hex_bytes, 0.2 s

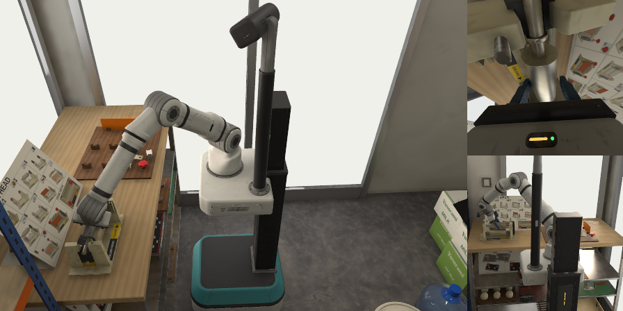R -494 992 857, -33 84 44, -94 -33 -6, 60. Base. Camera 1099, 0 62 78, 100 -1 0

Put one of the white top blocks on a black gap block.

74C88F6B1800800800755800800800
